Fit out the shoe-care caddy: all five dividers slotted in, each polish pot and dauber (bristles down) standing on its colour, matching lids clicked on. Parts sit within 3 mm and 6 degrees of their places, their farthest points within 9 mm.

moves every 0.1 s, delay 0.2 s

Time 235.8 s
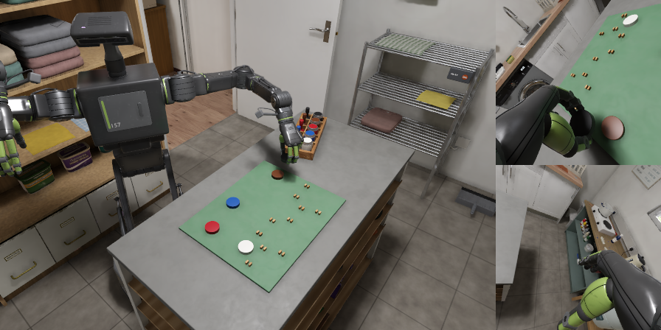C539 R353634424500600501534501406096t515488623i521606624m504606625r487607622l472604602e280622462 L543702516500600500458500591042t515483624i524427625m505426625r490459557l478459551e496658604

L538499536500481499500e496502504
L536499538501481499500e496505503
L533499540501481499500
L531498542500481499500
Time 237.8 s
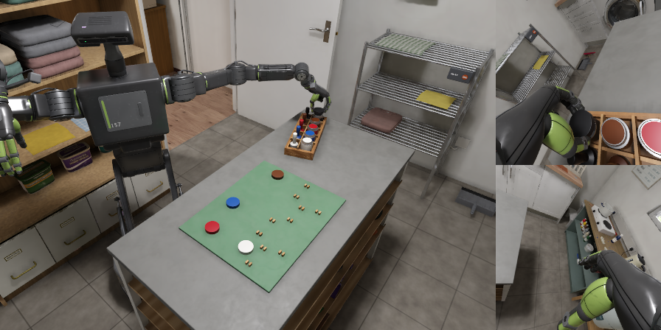C539 R353634424500600501534501406096t515488623i521606624m504606625r487607622l472604602e279623462 L589703612501600499403500477042t512482624i525427625m508425625r490457556l478459551e488657612

L500502499
Lt507460487
hold
hold
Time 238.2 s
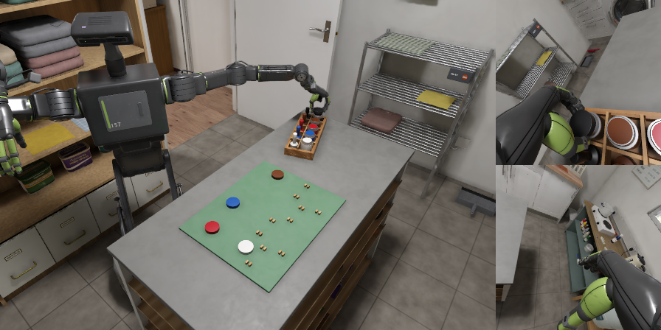C539 R353634424500600501534501406096t515488623i521606624m504606625r487607622l472604602e279623462 L589705614500600500403500474042t512483624i525427625m508425625r490457556l478459551e488658612

L499498499
hold
L498498498
hold
L499498499
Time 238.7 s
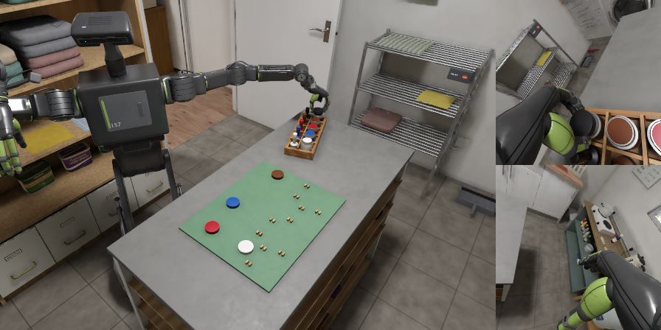C539 R353634424500600501534501406096t515488623i521606624m504606625r487607622l472604602e279623462 L589704614500600500403500474042t514483624i525427625m508425625r490457556l478459551e488658612

Lt506460486i496520494
hold
hold
L501501498
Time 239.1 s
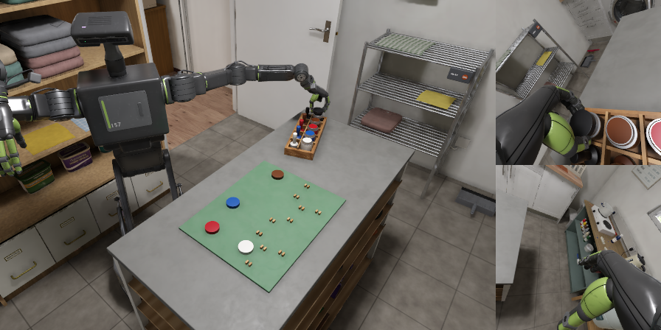C539 R353634424500600501534501406096t515488623i521606624m504606625r487607622l472604602e279623462 L588704614500600500403500474042t514483624i525427625m508425625r490457556l478459551e488658612

L502504498
L502506498
L500507498
L499510499
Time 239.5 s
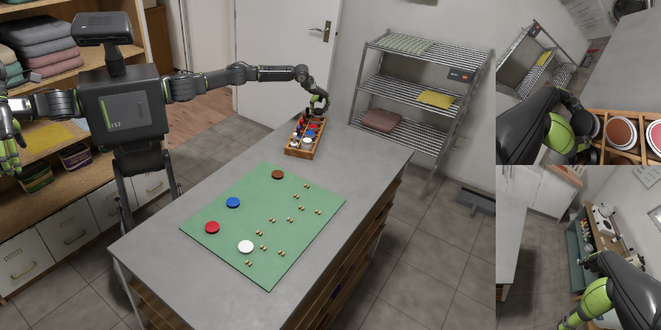C539 R353634424500600501534501406096t515488623i521606624m504606625r487607622l472604602e279623462 L589705614500600500403500474042t516483624i523426625m507425625r490457556l478459551e489658611

L499514500
L499515499
L499517500
L500505501
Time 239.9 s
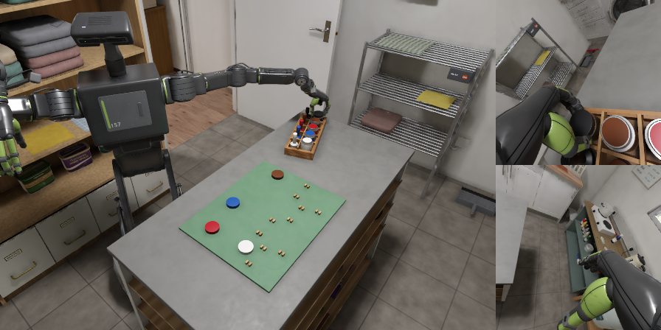C539 R353634424500600501534501406096t515488623i521606624m504606625r487607622l472604602e279623462 L589709613501600500403501474042t516483624i523427625m507426624r490457556l478459551e489659611

L500494502
L502492502
Lt502465489i499518496m498517495
L498498499t500472493i500513498m498515496
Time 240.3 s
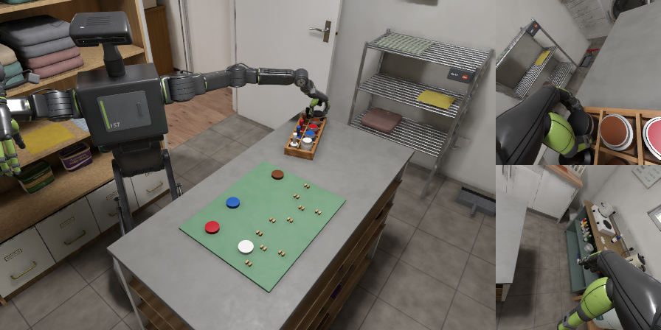C539 R353634424500600501534501406096t515488623i521606624m504606625r487607622l472604602e279623462 L589709613501600500403501474040t516482624i522427625m508427625r490457556l478459551e489659611

L498500499500500500500
L499501499
hold
hold
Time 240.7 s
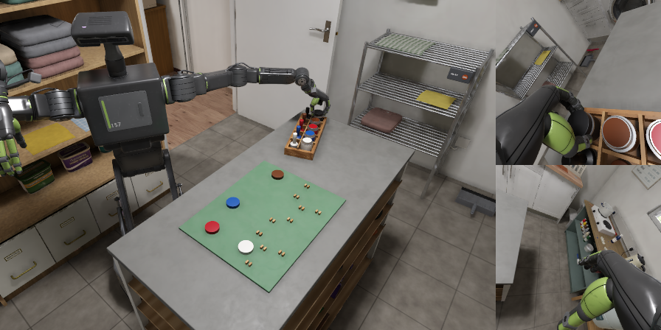C539 R353634424500600501534501406096t515488623i521606624m504606625r487607622l472604602e279623462 L590709614500600500403500474041t516482624i523427625m506425625r490457556l478459551e489659611

hold
L499498498
L499498496
hold
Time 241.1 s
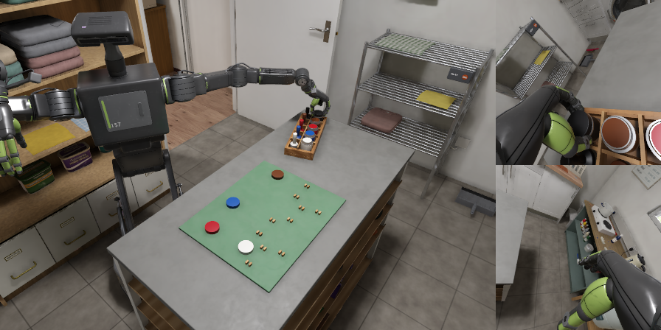C539 R353634424500600501534501406096t515488623i521606624m504606625r487607622l472604602e280623462 L590710613500600500403500474041t516483624i524428625m506425625r490457556l478459551e489659610

Lt503471493
hold
hold
Lt501485498i499506499m500508498
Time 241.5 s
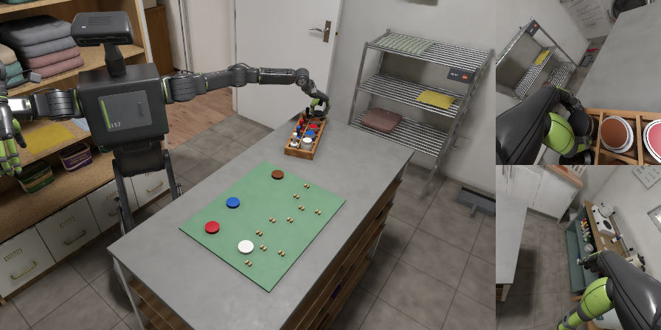C539 R353634424500600501534501406096t515488623i521606624m504606625r487607622l472604602e279623462 L590709613500600500403500474041t515483624i524428625m506425625r490457556l478459551e489659610

Lt499500500i500501500m500501500
Lt499502500i500498500m500498500
Lt500503500i500496500m500495500
Lt500508500i500488500m500489500r500501502l500501501
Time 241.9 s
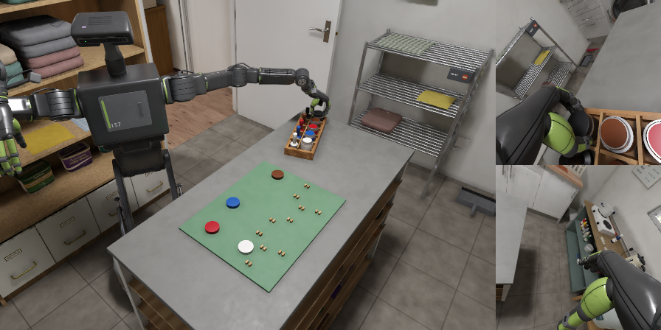C539 R353634424500600501534501406096t515488623i521606624m504606625r487607622l472604602e279623462 L590709613500600500403500474043t516484625i523428625m506425625r490457556l478459551e489659610

Lt500508500i500489500m500490500r500502506l501502505
Lt499505500m500495500r500501504l500501504
Lt500501500i500498500r500503504l501502504
Lt500499500r500501505l500501504
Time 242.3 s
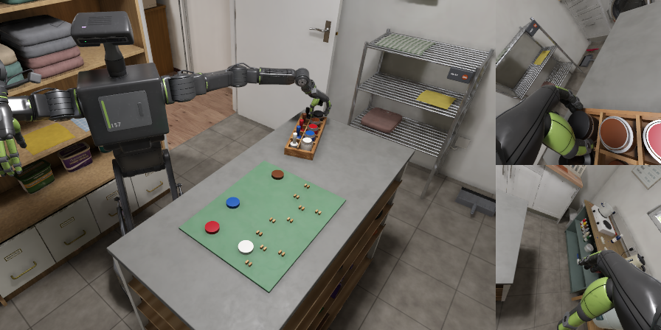C539 R353634424500600501534501406096t515488623i521606624m504606625r487607622l472604602e279623462 L590709613500600500403500474060t515491625i524418626m506416626r490458558l478460552e489659610

hold
L499498499t500499500l500499503
L499497499r500500502l501500502
L498490501r500500501
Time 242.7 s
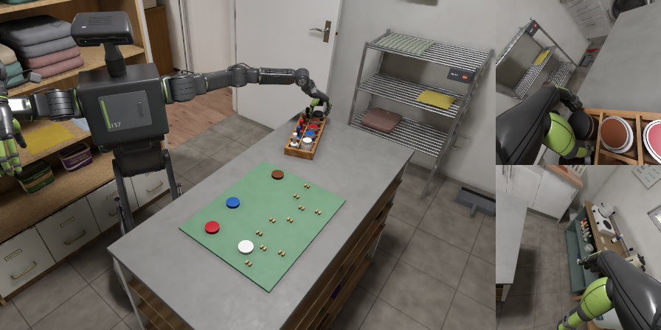C539 R353634424500600501534501406096t515488623i521606624m504606625r487607622l472604602e279623462 L590709613500600500403500474062t515492625i524416626m506415625r490460564l478461558e489659610

L497479503
L496477502
L497487501
hold
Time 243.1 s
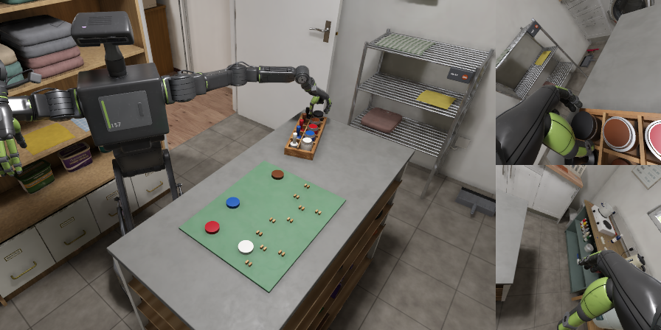C539 R353634424500600501534501406096t515488623i521606624m504606625r487607622l472604602e279623462 L589705613500600500403500474061t515492625i524416626m506415625r490460566l479461560e489657611

hold
hold
hold
Lt500496500i500504500m500505500
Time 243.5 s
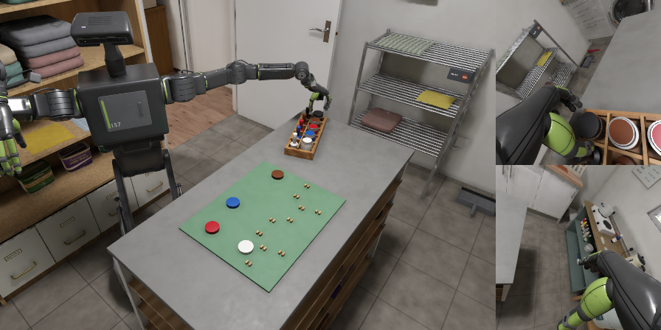C539 R353634424500600501534501406096t515488623i521606624m504606625r487607622l472604602e280623462 L589702614500600500403500474061t515492625i524416626m506415625r490460566l479461560e488656612

L499499499
Lt500496500i500505500m500505500
L500499499500500499500t500496500i500505500m500505500
Lt500496500i500505500m500505500
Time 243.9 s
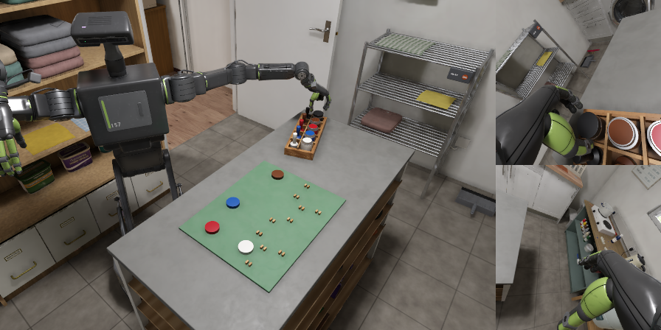C539 R353634424500600501534501406096t515488623i521606624m504606625r487607622l472604602e279623462 L589702614500600500403500474055t515489625i524419626m506419626r490460566l479461560e488656612

L499499499t500496500i500505500m500505500
Lt500496500i500505500m500505500
Lt500496500i500506500m500505500
Lt499495500i500506500m500505500
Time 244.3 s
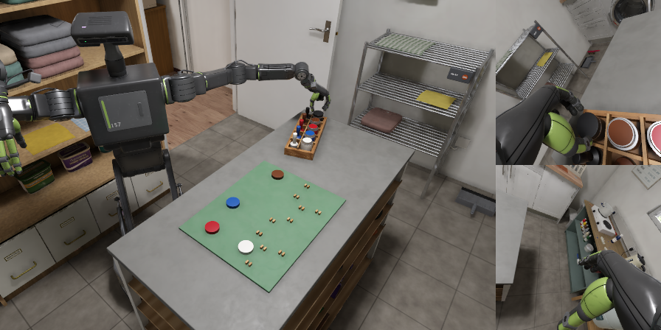C539 R353634424500600501534501406096t515488623i521606624m504606625r487607622l472604602e279623462 L589703614501600500403501474045t515484625i524425626m506425625r490460566l479461560e488657612

Lt499495500i500506500m500505500
Lt500495500i500506500m500505500
Lt500495500i500506500m500505500
Lt500495500i500506500m500505500
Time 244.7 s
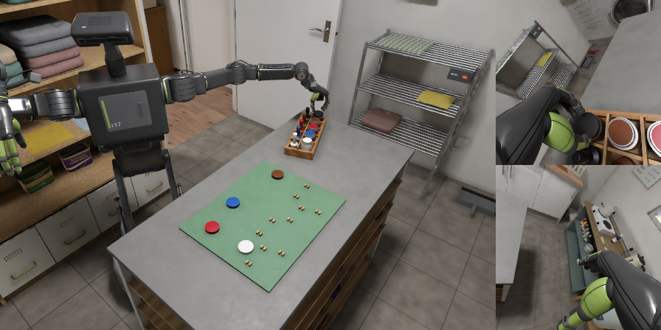C539 R353634424500600501534501406096t515488623i521606624m504606625r487607622l472604602e279623462 L589703614501600500403501474032t515479625i524432626m506431626r490460566l479461560e488657612

Lt500494500i500506500m500505500
Lt500494500i500506500m500505500
Lt500494500i500506500m500506500
Lt500494500i500506500m500506500
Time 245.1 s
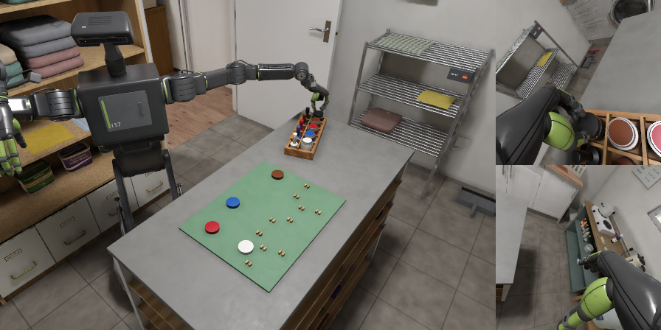C539 R353634424500600501534501406096t515488623i521606624m504606625r487607622l472604602e279623462 L589703614501600500403501474020t515473625i524439626m506437626r490460566l479461560e488657612

Lt500494500i500506500m500506500
Lt500494500i500506500m500506500
Lt500494499m500506499
Lt500494499
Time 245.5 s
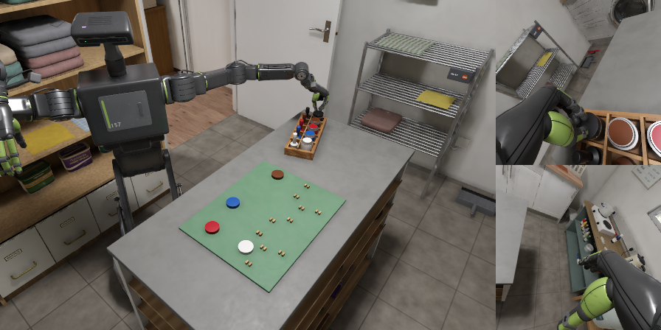C539 R353634424500600501534501406096t515488623i521606624m504606625r487607622l472604602e279623462 L589703614501600500403501474006t515466625i524446626m506444626r490460566l479461560e488657612

Lt500494500m500503500
L499499499
L499501499t500499500i500501499
L499503499t500493497i499504498m500504498l500499499
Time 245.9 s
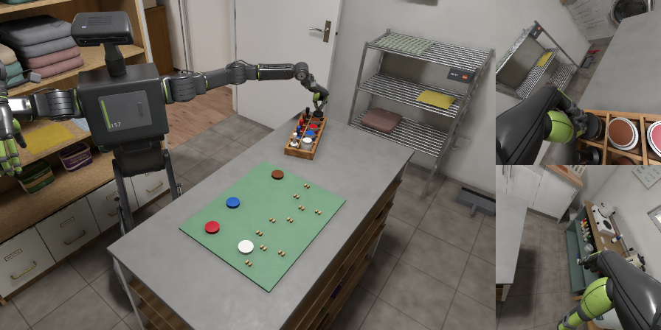C539 R353634424500600501534501406096t515488623i521606624m504606625r487607622l472604602e279623462 L589703614501600500403501474000t515460625i524449626m506449625r490460566l479461560e488657612

L499504499t500497499i499502499m500502499r500499498l500499498
L499504499t500496498i499502499
L499505499m500502499r500500497l500500497
L499505500r500500497
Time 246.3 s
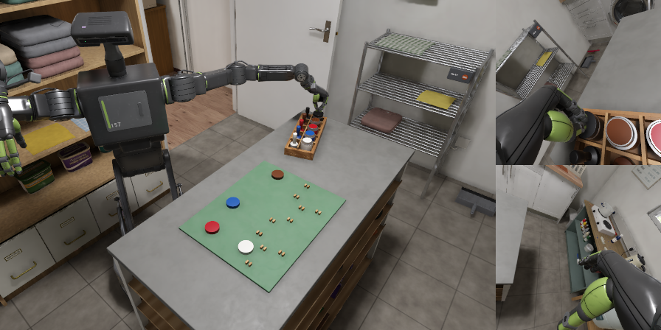C539 R353634424500600501534501406096t515488623i521606624m504606625r487607622l472604602e279623462 L589704614501600500403501474000t515459624i524450625m506450625r490460565l479460558e488657612

L499505500t501490497i499505499m500504498
L500508500t503476490i497512495m499511494r500499498l501499499
L500510500t505464480i495518491m498517489r500499498l501499498
L500512500t505464479r500500497l501499498
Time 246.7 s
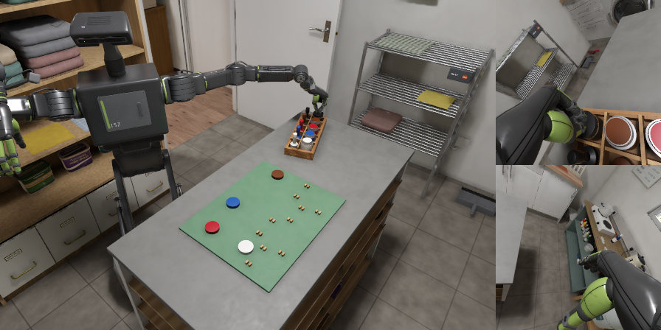C539 R352634424500600501534501406096t515488623i521606624m504606625r487607622l472604602e280622462 L589705613502600500403502474000t515458624i523450625m507450625r490460562l478461556e488658612

L500514500t504468482i495515492m497514491r500499497l500500498
L500516501t505467480i495516491m498515490l500500498
L500518502r500499498l500499498
L500518502r500499498
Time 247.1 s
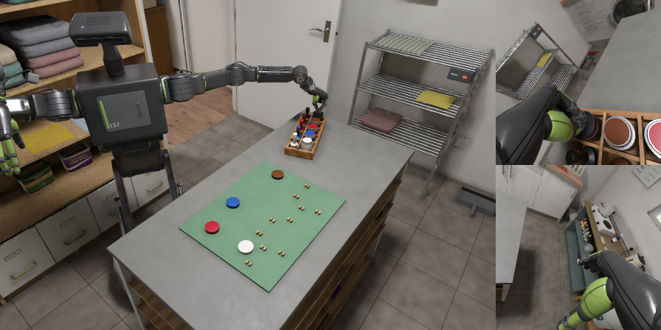C539 R352634424500600501534501406096t515488623i521606624m504606625r487607622l472604602e280622462 L589706613503600499403503474000t514455623i523452625m506452624r490459559l479460553e488658612

L500516501
L499514501l500499499
L499511501r499499499
L499509501
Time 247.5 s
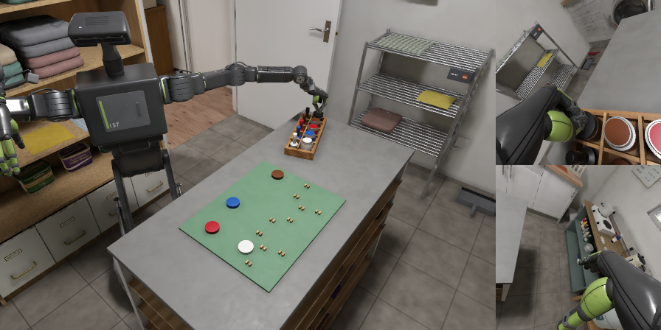C539 R352634424500600501534501406096t515488623i521606624m504606625r487607622l472604602e280622462 L589706613503600499403503474000t515454622i523453624m506453624r490458557l478458552e489659611

L499506501i495515492
L499504501
L499501500
L499499500
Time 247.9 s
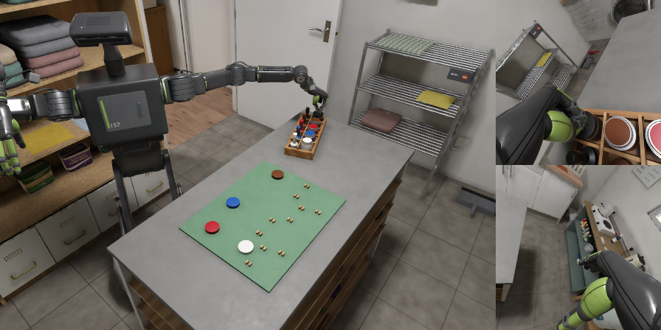C539 R352634424500600501534501406096t515488623i521606624m504606625r487607622l472604602e280622462 L589706613502600499403502474000t515454622i523452624m506452624r490457556l478458551e488658612

L500497500
L500494500
L499494499t505469482
hold
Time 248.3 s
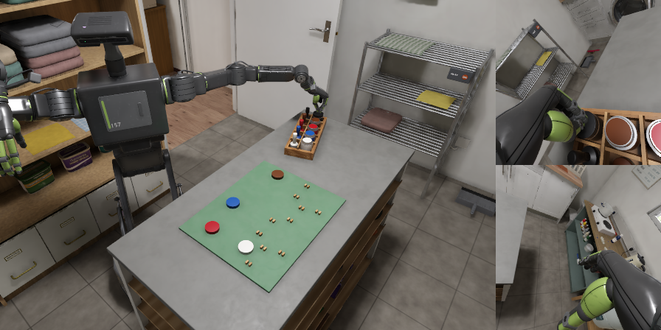C539 R353634424500600501534501406096t515488623i521606624m504606625r487607622l472604602e279623462 L589705614501600500403501474000t515454622i524452625m506452624r490457556l478458551e488658612

Lt504472485i495514493m499513492r500499498l500500499
L499498499t502480490i497510496m499509495l500499498
Lt501491495i498505498m499504498r500499498
Lt500499499i499501500m499500501r500499498l500499498
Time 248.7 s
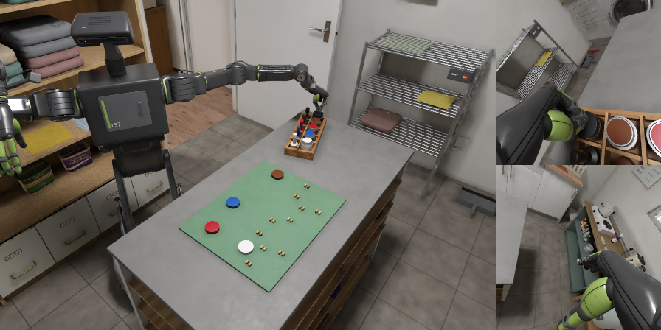C539 R353634424500600501534501406096t515488623i521606624m504606625r487607622l472604602e279623462 L589704614501600500403501474000t515453622i524451625m506452624r490456555l478458550e488657612

Lt499502499i500499500m498498501r500499500l500501500
L497490495t499507500i501495501m499493502r500501501l500501501
L495477490500502500500t499522502i503481503m500478503r500502503l501502504
L488475478500505500500t499535502i501466502m500468502r500504510l501503506
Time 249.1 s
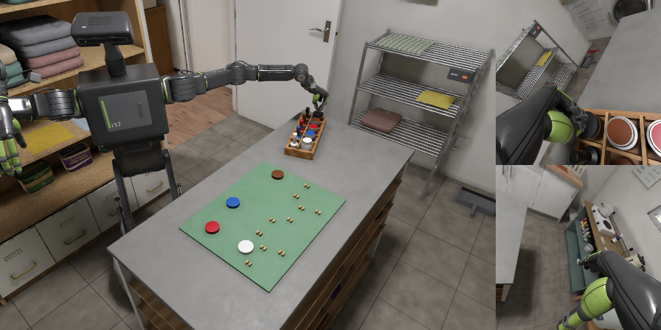C539 R353634424500600501534501406096t515488623i521606624m504606625r487607622l472604602e279623462 L589704614501600500403501474000t515457623i525450625m505450625r490456554l477457549e488657612

L479482463500509500500t500533501m501468500l501503509
L474489454500511500500i499483498m501479498r500501507l501502507e485503511
L473495452500511501500t501509499i498491498m501491498r500499503e487505508
L473498451500511501500t500502500r500500502e490504506
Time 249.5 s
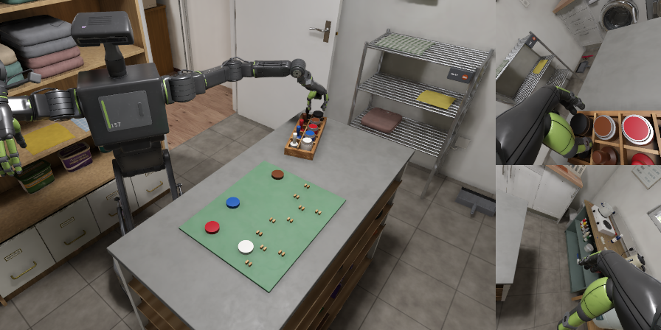C539 R353634424500600501534501406096t515488623i521606624m504606625r487607622l472604602e279623462 L582695602501600500401501484058t514490625i527418628m505417627r490460563l478461557e484655616

L473500450500511500500i498496499
L473500450500512500500t500499500i498499499
L473499451499512501500
L473499451499511501500
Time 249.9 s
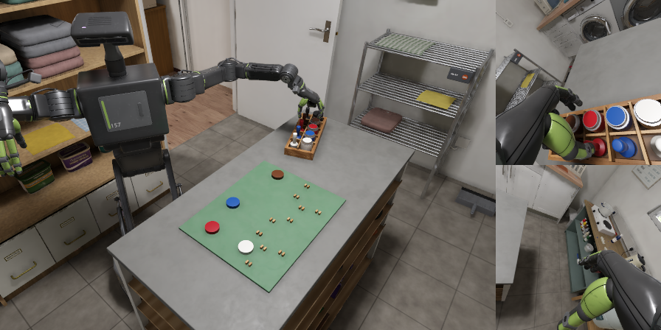C539 R353634424500600501534501406096t515488623i521606624m504606625r487607622l472604602e280623462 L570695581501600500400501500068t514495624i525412626m506412626r490460566l479461559e479656619

L473500452500511501500e504502497
L473500452500511501500e507503495
L474499451499511500500e509501494
L474500452500512500500e512499492
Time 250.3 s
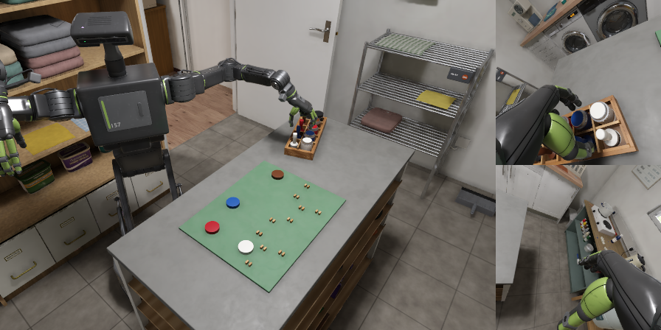C539 R353634424500600501534501406096t515488623i521606624m504606625r487607622l472604602e280622462 L558695560501600500401501517067t515494624i523412625m506412626r490460566l479461559e479656619

L474501452500512500500e515499489
L474503452500511501500
L473507452500511501500
L474513454500511500500
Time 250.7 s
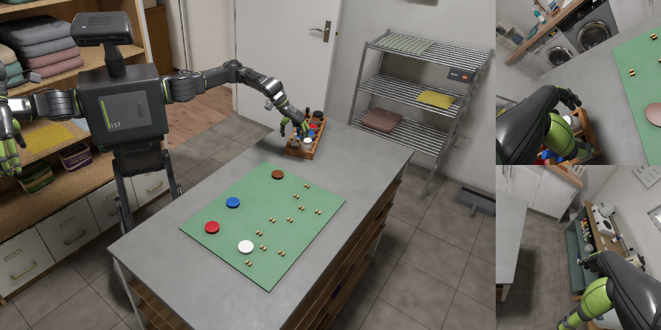C539 R353634424500600501534501406096t515488623i521606624m504606625r487607622l472604602e280622462 L547696540501600500406501534067t515494624i523412625m506412626r490460566l479461559e484656615

L475518456499510500500
L480525464499508500500e518499482
L484530472500507500500e515501485
L490529483500505500500
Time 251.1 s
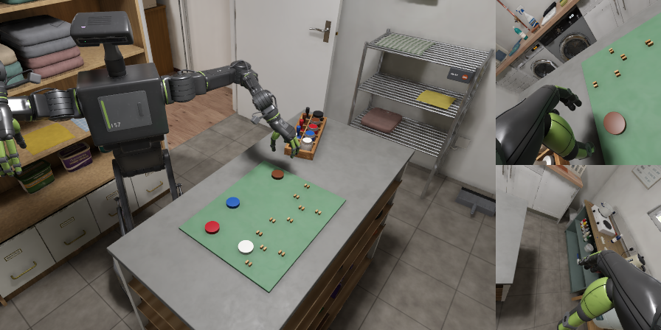C539 R353634424500600501534501406096t515488623i521606624m504606625r487607622l472604602e279622462 L536702520501600500412501548067t515494624i523412625m506412626r490460566l479461559e493654608

L495523492
L498516497
L499509499
L499504500
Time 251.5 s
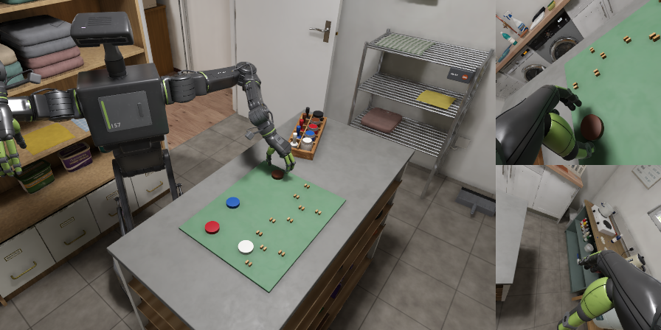C539 R353634424500600501534501406096t515488623i521606624m504606625r487607622l472604602e280623462 L532714514501600500415500553067t515494624i523412625m506412626r490460566l479461559e498653602

hold
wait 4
L500499501
hold
hold
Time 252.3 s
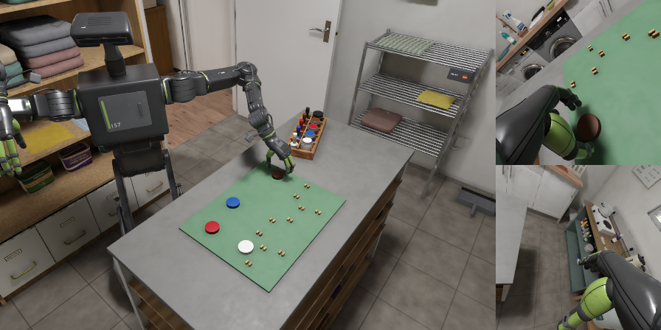C539 R353634424500600501534501406096t515488623i521606624m504606625r487607622l472604602e280623462 L532716513501600500415500553067t515494624i523412625m506412626r490460566l479461559e499653602

L499508501t500496500i500503500m501502499
L499516501t500494500i500505500m501505499
L499515500t500494500i500505500m500505500
L499510500t500494500i500505500m500505500
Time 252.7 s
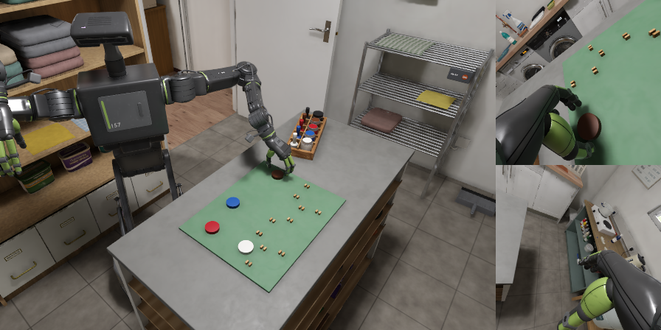C539 R353634424500600501534501406096t515488623i521606624m504606625r487607622l472604602e280623462 L532718514501600500415500553066t515494624i523413625m506412626r490460566l479461559e499653602

Lt500495500i500505500m500505500
L499501500t500496500i500505500m500505500
Lt500496500i500505500m500505500
Lt500496500i500505500m500505500
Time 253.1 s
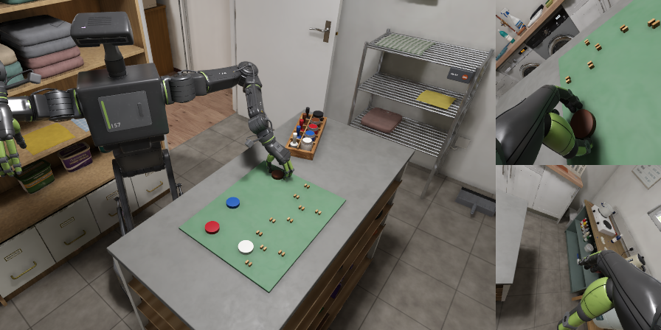C539 R353634424500600501534501406096t515488623i521606624m504606625r487607622l472604602e280623462 L532723514501600500415501553054t515488624i523419625m506418625r490460566l479461559e500653601

Lt500495500i500505500m500505500
Li500505500m500505500
Lt501500500i500505500m500499500
Li500505500m500499500
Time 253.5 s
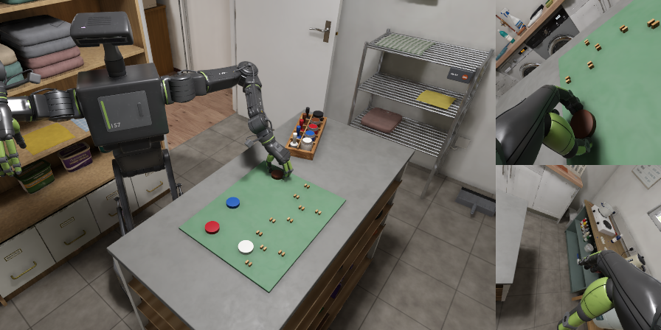C539 R353634424500600501534501406096t515488623i521606624m504606625r487607622l472604602e280623462 L532722514501600500415501553048t514487624i523422625m506424625r490460566l479461559e500653601

L500499501i500505500
L499491501t501498500i500501500m500501500
L499480500t501483498i499507498m500507498r500500499l500500499e496503504
L500468501t502468493i499513497m499514496r500500497l501500498e494503507
L502460504500499500500t503459488i498520495m499518494l501500497e493503508
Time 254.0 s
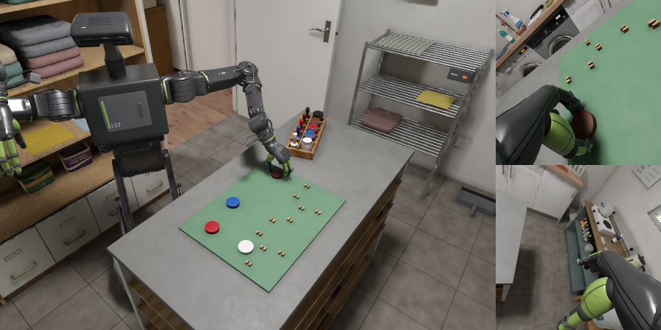C539 R353634424500600501534501406096t515488623i521606624m504606625r487607622l472604602e280623462 L532721514501600500415501553048t515488624i524426626m506424625r490460566l479461559e499653601

L507457513500497500500r500500497
L513459523500494500500t504461487i498522494m500520493r500500497l501500497
L519469534500491501500t504461487
L523480540500489500500r500500497l500500498
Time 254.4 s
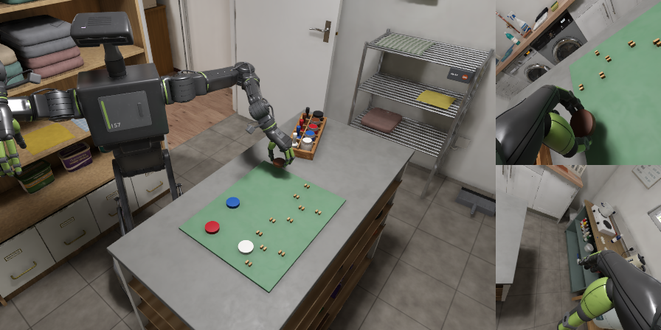C539 R353634424500600501534501406096t515488623i521606624m504606625r487607622l472604602e280623462 L534705516501600500414501551042t514483624i524426625m506426625r490460563l479461557e496654605

L525490544500488500500t504464489i497520495m499518494r500499497l500500498e481506516
L526496545500487500500t503472493i497515497m499514496l500500498e482507514
L526499545500487500500r500499497l500499498e484504512
L526499545500487500500e487502509
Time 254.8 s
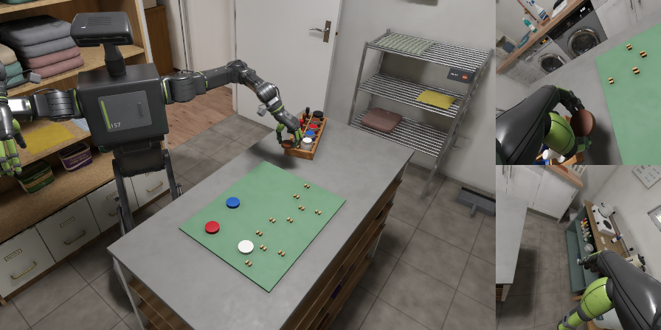C539 R353634424500600501534501406096t515488623i521606624m504606625r487607622l472604602e280623462 L543696533500600500407500537042t514483624i525426625m506426625r490460559l479461554e488655612

L526499545501488500500r500499498e489501508
L526499544501488499500e491501506
L526499544500487499500t502470492i498517496m500515496r499498499l500499499e494500504
L526499544500487499500t503468491i498518495m500516495e497500502
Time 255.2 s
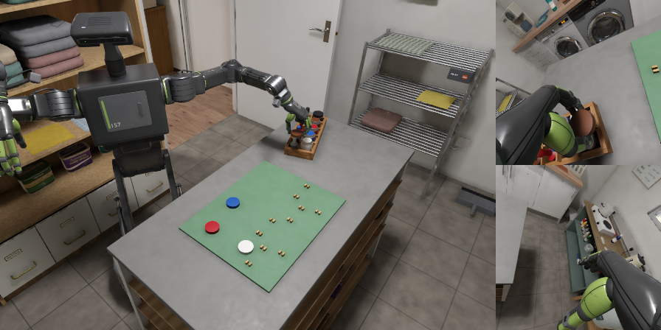C539 R353634424500600501534501406096t515488623i521606624m504606625r487607622l472604602e280623462 L555696553500600499402500519043t515483624i524426625m506426625r490459557l479460552e482657617

L525500545501488500500t503466490i498519495m500517494e500500500
L525501544500488500500t503462488i498521495m500519494l500499500
L526503544500487499500t504461487i498522494m500520493
L525504543501488499500
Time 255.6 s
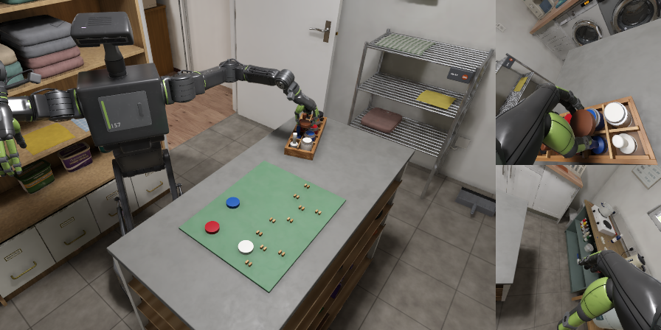C539 R353634424500600501534501406096t515488623i521606624m504606625r487607622l472604602e280623462 L567696573500600500400500500042t515483624i524426625m506426625r490457556l478459551e480657618

L522507539501489500500
L519509534500490499500
L514512524500493499500
L509512515501496500500
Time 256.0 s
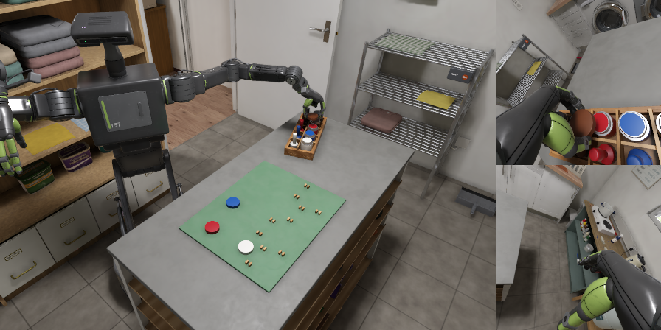C539 R353634424500600501534501406096t515488623i521606624m504606625r487607622l472604602e280623462 L578699591500600499402500482042t514483624i525427625m507426625r490457556l478458551e483656616

L504509506501498500500
L501505501
hold
L499499499
